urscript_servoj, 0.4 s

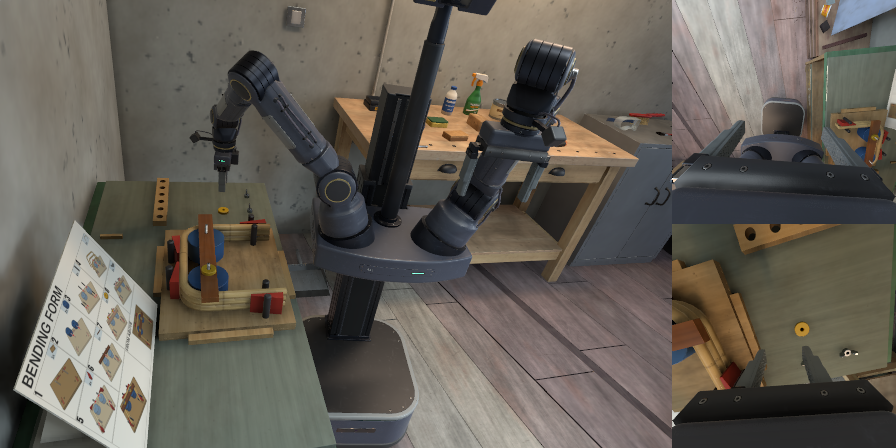R joints 88 23 -52 106 43 52 -70, -163 -519 878, 1 0 -100, -100 -1 -1, 51. L joints -41 35 -3 42 -15 115 33, 446 21 1259, 0 0 -100, 0 -100 0, 110. Torso joints 497. Base. Camera 1125 -388 1601, -83 16 -54, 9 98 16
servoj([1.5305, 0.4058, -0.9069, 1.8470, 0.7419, 0.9144, -1.2303]) # right
rq_move(137) # right
servoj([-0.7118, 0.6151, -0.0526, 0.7277, -0.2673, 2.0070, 0.5777]) # left
rq_move(0) # left
set_torso([0.497])
set_base([0.000, 0.000, 0.0000])

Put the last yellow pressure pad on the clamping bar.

servoj([1.7215, 0.6443, -0.7870, 1.7626, 0.9722, 0.8681, -1.2521]) # right
servoj([-0.7113, 0.6138, -0.0528, 0.7294, -0.2678, 2.0063, 0.5769]) # left
set_base([0.000, 0.000, -0.0001])
